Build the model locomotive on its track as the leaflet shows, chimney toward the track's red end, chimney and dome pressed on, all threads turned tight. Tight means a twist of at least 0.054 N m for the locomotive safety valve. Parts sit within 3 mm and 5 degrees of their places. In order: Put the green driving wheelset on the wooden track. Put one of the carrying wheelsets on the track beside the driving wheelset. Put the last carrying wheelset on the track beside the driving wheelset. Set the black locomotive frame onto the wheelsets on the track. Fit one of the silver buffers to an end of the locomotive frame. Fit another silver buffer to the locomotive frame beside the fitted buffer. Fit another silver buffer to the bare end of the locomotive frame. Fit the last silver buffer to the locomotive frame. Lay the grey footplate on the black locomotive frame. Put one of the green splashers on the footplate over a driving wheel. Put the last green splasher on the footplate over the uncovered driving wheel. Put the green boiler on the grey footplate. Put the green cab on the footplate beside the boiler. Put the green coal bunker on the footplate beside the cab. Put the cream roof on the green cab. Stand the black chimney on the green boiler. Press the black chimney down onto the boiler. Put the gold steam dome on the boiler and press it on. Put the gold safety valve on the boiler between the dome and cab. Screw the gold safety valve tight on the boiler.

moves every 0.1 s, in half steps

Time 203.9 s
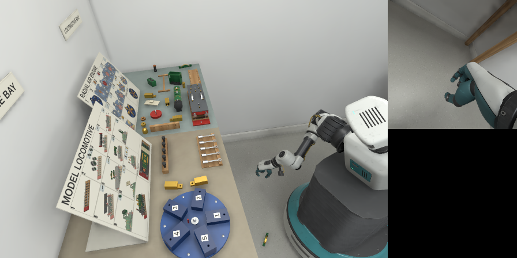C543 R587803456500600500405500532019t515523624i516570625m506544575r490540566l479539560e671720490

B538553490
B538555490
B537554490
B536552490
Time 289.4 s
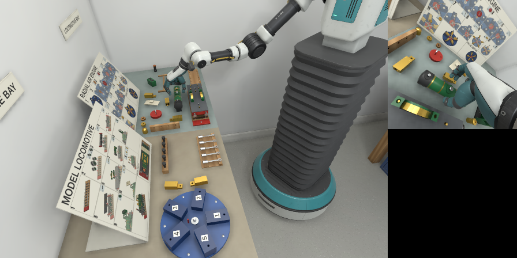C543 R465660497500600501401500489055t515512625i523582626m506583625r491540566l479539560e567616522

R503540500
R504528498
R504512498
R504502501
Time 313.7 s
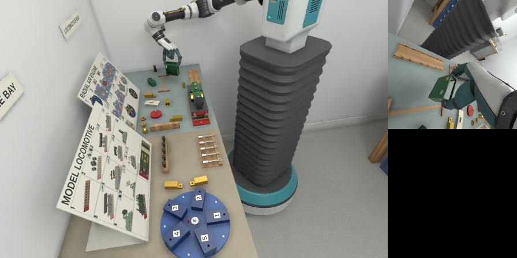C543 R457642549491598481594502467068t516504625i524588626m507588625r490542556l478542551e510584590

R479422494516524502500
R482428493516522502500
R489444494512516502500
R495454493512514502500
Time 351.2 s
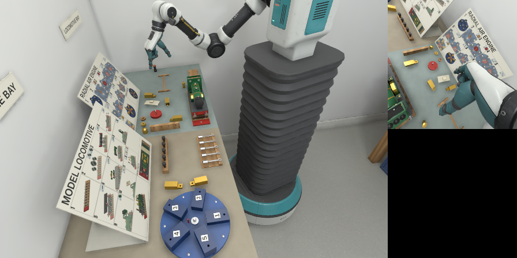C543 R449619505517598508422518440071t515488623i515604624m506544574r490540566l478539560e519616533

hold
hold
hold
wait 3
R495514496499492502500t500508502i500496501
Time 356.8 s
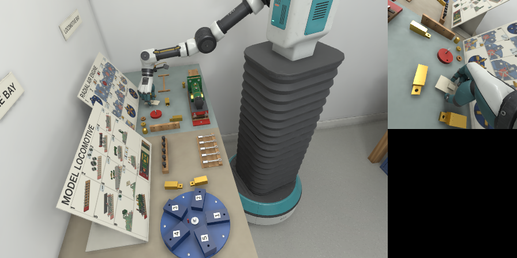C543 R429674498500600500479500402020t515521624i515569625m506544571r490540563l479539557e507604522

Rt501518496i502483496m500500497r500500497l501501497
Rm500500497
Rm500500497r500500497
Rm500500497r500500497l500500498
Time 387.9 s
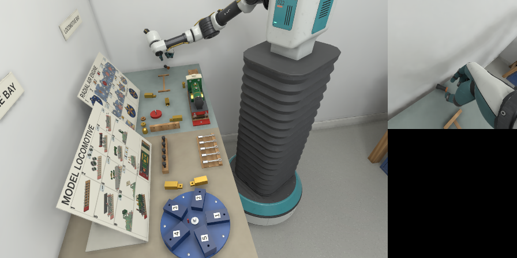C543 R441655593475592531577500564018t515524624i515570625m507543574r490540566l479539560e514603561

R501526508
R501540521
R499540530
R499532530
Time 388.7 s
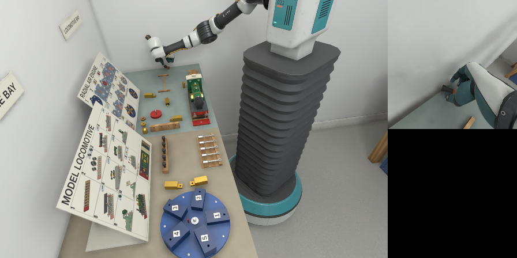C543 R440666600475592531577500564018t515524624i515570625m507543574r490540566l479539560e510606553

hold
hold
R504510498
R503524500502502501500
R504530498
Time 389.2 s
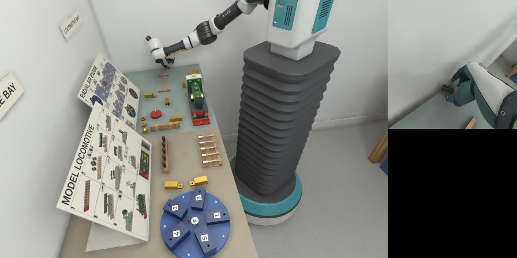C543 R440669601475592531577500563018t515524624i515570625m507543574r490540566l479539560e509606551

R502524497
R505518497
R505512497
hold
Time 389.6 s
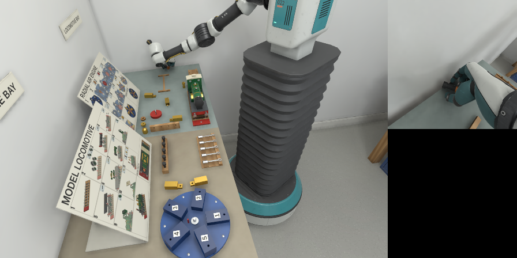C543 R440673600475591532578500563018t515524624i515570625m507543574r490540566l479539560e507607546

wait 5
R506494499
hold
hold
hold
R505496497
hold
R505496497
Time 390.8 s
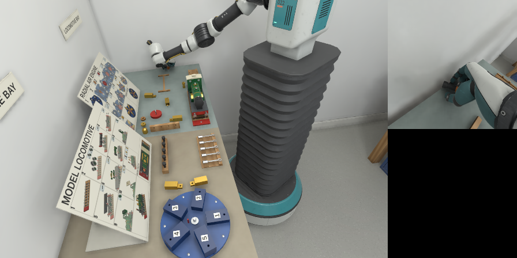C543 R440674600474591531578500563017t515524624i515570625m507543574r490540566l479539560e506607545

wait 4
R505496497
hold
hold
Rt500504500i500495500
hold
Ri500495500
Rt499504500i500495500
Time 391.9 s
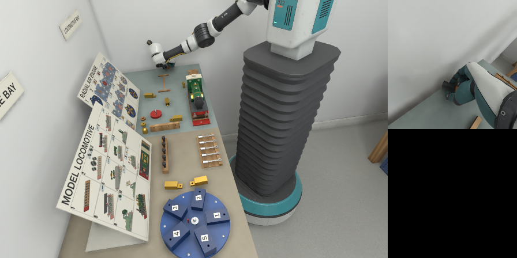C543 R440674600474591532578500563012t516527624i515566626m507543574r490540566l479539560e506607545

Rt499504500i500495500
Ri500494500
Rt500504500i501494500
Rt500504500i501494500
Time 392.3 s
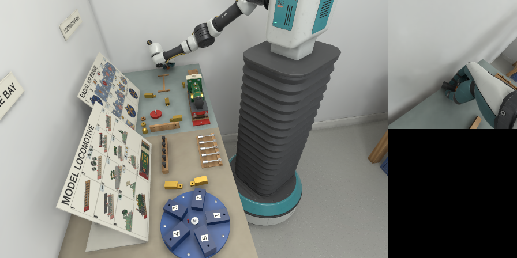C543 R440674600474591532578500563006t516530624i516560626m507543574r490540566l479539560e506607545

Rt500505500i501494500
Rt499503499i500496499
R506498499t500508497i501491496m500500499r500500498l500500498
Rt500513495i502487494m500500497r500500497l501500497
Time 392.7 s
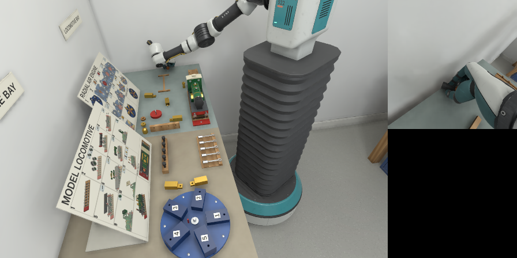C543 R440674600474591531578500563004t516531625i516557626m507543574r490540566l479539559e506607545

Rt501515495i503486494
Ri502487495m500500497r500500497l501501497
Rm500500497r500500497
Rm500500497l501500498
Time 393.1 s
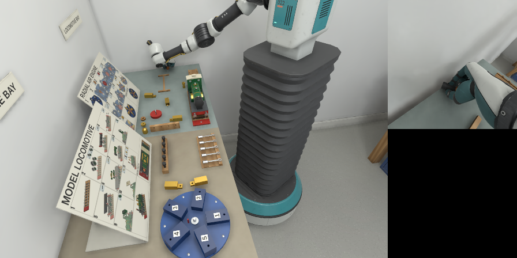C543 R440674600474591531578500563003t516531624i516556625m507544570r490540562l479540556e506607545

Rm500500497r500500497l500500498
R507494498
R508480493i502488496m500500497r500501497l500500498
R507462485t501512497i502490497m500500497l500501498
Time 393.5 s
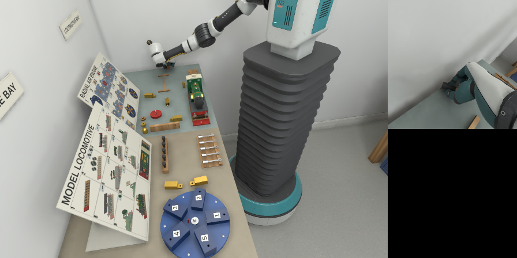C543 R440673600475591531578500563003t515532624i516557625m507544566r490541558l479540553e508607546

R507448469t501508498i501494498m500500497r500501498
R509442456t501507499m500501498r500501499
R508442461t501508498i501492497l500501499
R506442474t501510498i502490497m500501499r499501499
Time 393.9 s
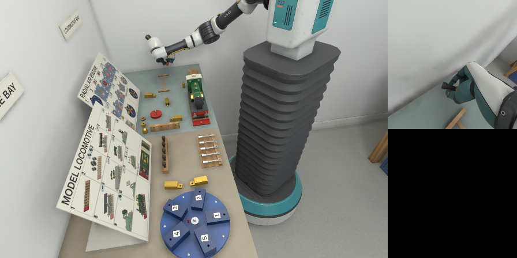C543 R441662593474591532578500563004t516532624i516557625m507545564r490542557l478541552e513607556

R503446487500498500500t501512496i502489496
R498448493501496498500t501513496i502488496m500500499r500501499
R488448496504490498500t501511497i501489496r500501499
R478448495508484499500t501506499i501493498
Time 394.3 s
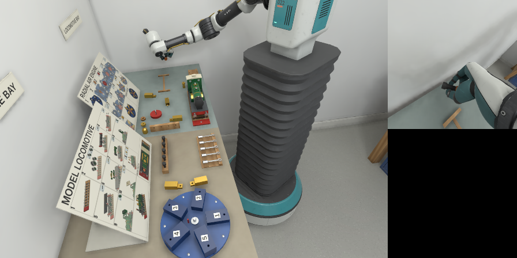C543 R440652591473591532574498567004t515532624i516557625m507545563r490543556l478542551e514604561

R468446492511474499500i501494498m500500501r500500501
R459446490514468498500i501494498l501500501
R452444490517464498500t501507498
R452444490517464498500t501509497i501492497
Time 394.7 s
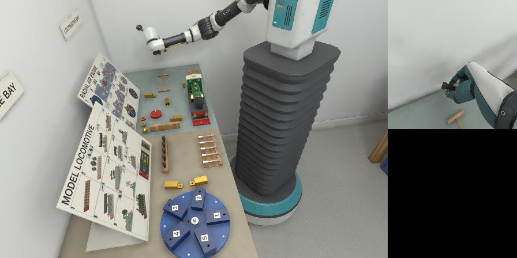C543 R430642590467588534558490581004t516532624i516558626m507545564r490542557l479542552e512603559

R451442491518462499500t501510497i501490497r500501499
R452442490518462499500t501511496i501489496m500500499l500500499
R453444488517462498500t502512496i502487495
R454446487518462497500t502514496i503486495
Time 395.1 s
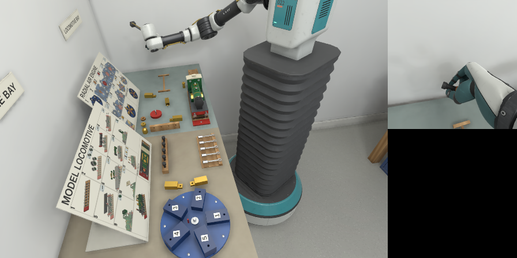C543 R420631588459585535534479591004t516532624i516557625m507545563r490543556l478542551e511602559

R457450483518462497500
R459454480518464494500i502487495
R465456477518464494500
R467460474519464492500
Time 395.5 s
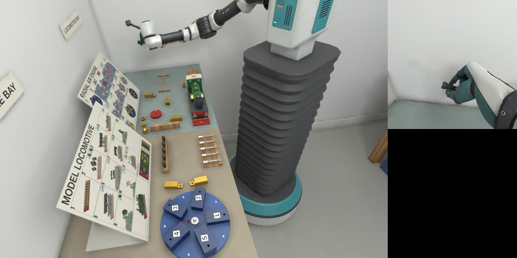C543 R411622584454582534509466594003t516532624i516557625m507545563r490543556l478542551e510601559

R471464472517464491500
R474468469517464488500
R477472464518466487500t501509497i501491497
R482476462520466488500t501506498i501495498
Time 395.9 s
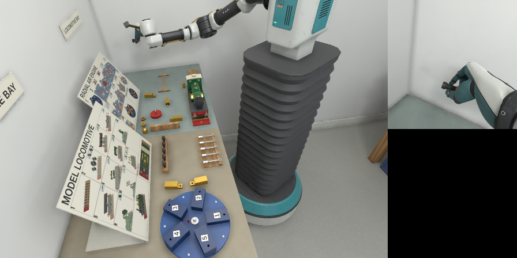C543 R406616578453582534483454587004t516532624i516557625m507545563r490543556l478542551e510601559

R485480458518466487500m500500501l500500501
R488482454520466485500r500499501
R489484453518468484500m500500502
R490488451519468482500
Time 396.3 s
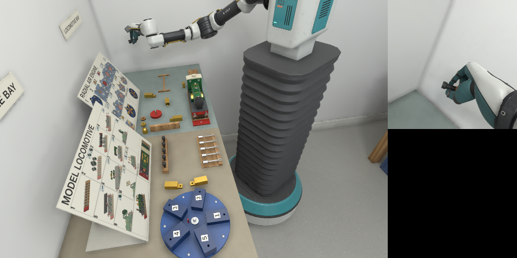C543 R403614569455582534459447574004t516532624i516558625m507545564r490542557l478542552e511602559

R492488450521468483500
R493488451521468483500
R496488451521468486500
R497490452521468486500
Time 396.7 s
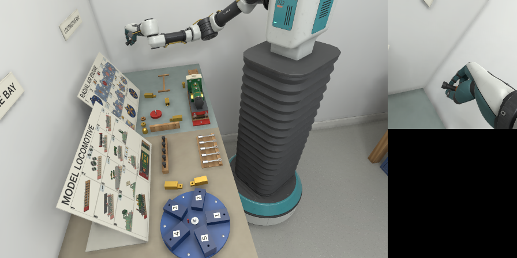C543 R401612559456582537438443553004t516532624i516558625m507545565r490542557l478542552e512603558

R499492450521470486500
R500490449524470486500
R501490447523468487500
R504490447524468489500
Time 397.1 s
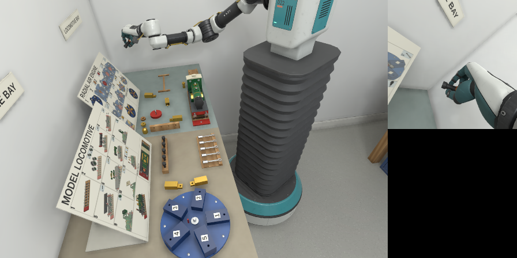C543 R401611549455580540423443529004t516532624i516558625m507545565r490542557l478542552e512605557

R507492447524470489500
R508492448524470489500
R510492449526470490500
R511492448526468490500
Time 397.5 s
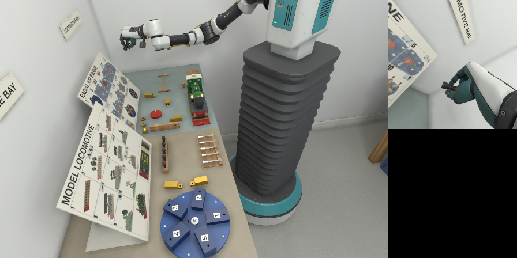C543 R402610539452575545416446501004t516532624i516558625m507545565r490542557l478542552e514608555

R512494446525468492500
R514494447526468493500
R518498445526468493500
R519498444525468494500
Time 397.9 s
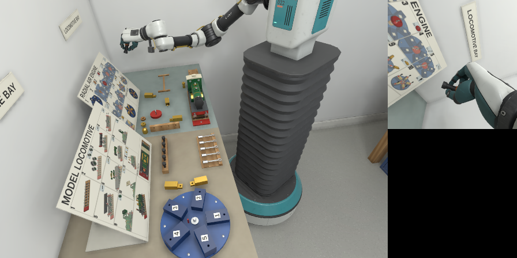C543 R405609528446570547416453473004t516532624i516558625m507545565r490542557l478542552e515610554

R522498441524468496500
R523498442524468496500
R526502439524466499500
R529504438524466499500
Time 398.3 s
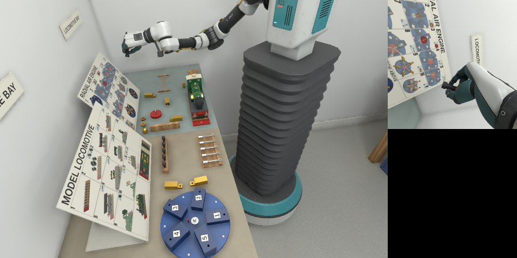C543 R409610516436563545425461447004t516532624i516558625m507545565r490542557l478542552e518614552

R533506437523466500500
R534506438522466502500i501493498
R537508437522464502500t500506499
R540510434522464502500
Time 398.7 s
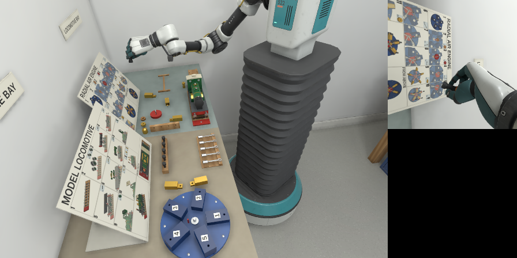C543 R416612503425555537441471425004t516532624i516558625m507545565r490542557l478542552e523618550

R542510434520464503500t500507498
R542512434519464505500t500507498
R542512434519462505500t500508498i501493498m500500499
R542512434517462504500t500509497i501491497
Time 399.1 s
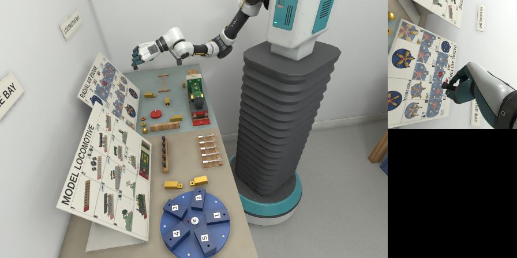C543 R424614489416548524463481409004t516532624i516558625m507545565r490542557l478542552e529624546

R542514434517464504500t501510497i502489497m500500498r499501499l500500499
R541512438516466505500t501512496i502488496
R528506458512476504500t501513496i502487495
Rt501514496i502486495r500500499
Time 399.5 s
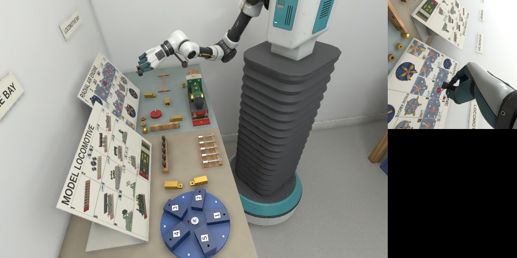C543 R430617479411544511482489402003t516532624i516557625m507545563r489543556l478542551e533628541

Rt501511497i502489496
Rt501507498i501493498
Rt501506498i501494498
Rm500500501r500500501l501500501
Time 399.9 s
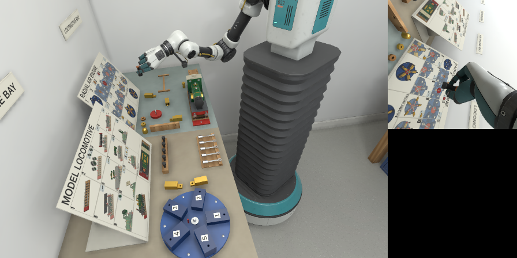C543 R430617479411544511482489402004t516532624i516558626m507545563r490543556l478541551e533628541

hold
R500498497m500500502
hold
R498498499
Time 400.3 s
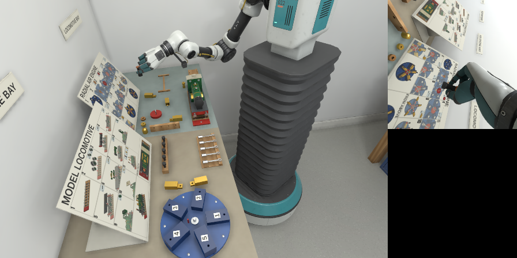C543 R430617479411544511482489402004t516532624i516558625m507545565r490543557l478541552e533628541

hold
hold
hold
R515502478506490502500
R526508462510480503500
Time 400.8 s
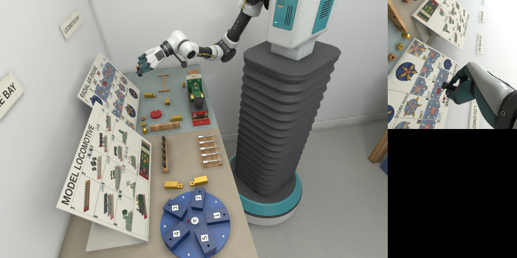C543 R430617478411544510484491402004t516532624i516558625m507545565r490543557l478541552e533628540

R527512460510480503500
R518512474507486501500
R509508489t500506499r500499501
R502502497
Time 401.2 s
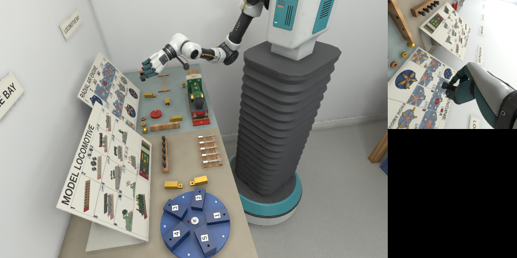C543 R434620472409542503495496400004t516532624i516558625m507545565r490543557l478541552e536630537

hold
Rl500500501
hold
B498502500
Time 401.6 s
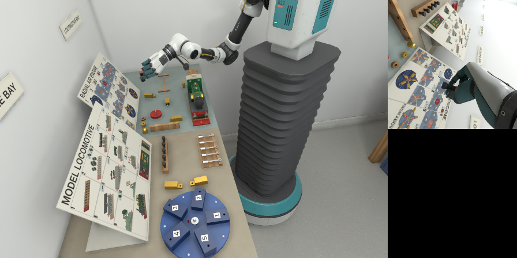C543 R434620472410543503495496400004t516532624i516558625m507545565r490542558l478541553e536630537

B493507500
B487514500
B480522500
R512492497 B474528500
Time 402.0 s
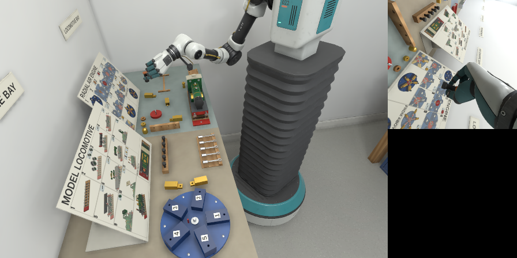C543 R440621471410543503495496400004t516532624i516558625m507545565r490542558l478541553e544630536

B469533500
B465537500
B464539499
B463541499
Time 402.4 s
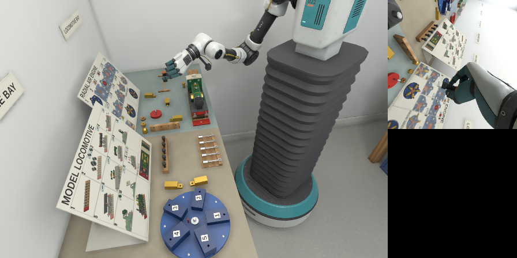C543 R463620467410542503495496400004t516532624i516558625m507545565r490542558l478541553e564630532

B463540500
B465537500
B468534500
B473530500
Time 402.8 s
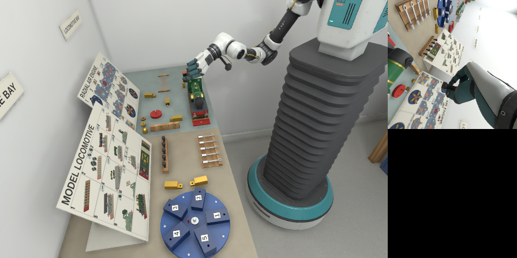C543 R485620464409542503495496400004t516532624i516558625m507545565r490542558l478541553e586630529

B478524500
B485517500
B492509500
hold
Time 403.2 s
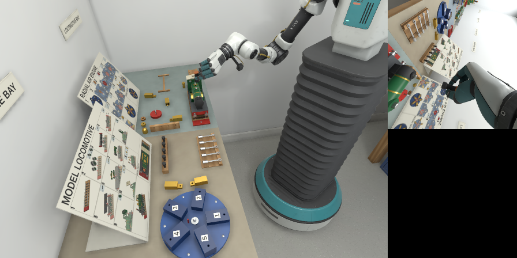C543 R495620462409542503495496400004t516532624i516558625m507545565r490542558l478541553e596630527

hold
hold
hold
hold
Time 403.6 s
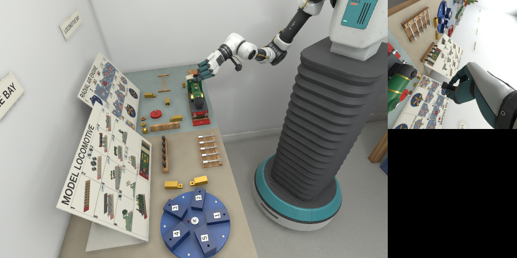C543 R494621462410543503495496400004t516532624i516558625m507545565r490542558l478541553e596630527

R508516496
R508542499
R507566501502500501500
R506568499t501507498i500495498
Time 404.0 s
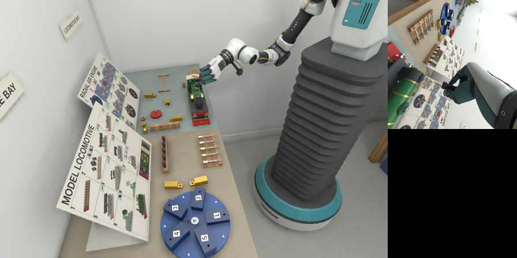C543 R495628462409542503495496400004t516532624i516558625m507545565r490542558l478541553e601631526

R506558499
R507538498
R505516497
R502504497
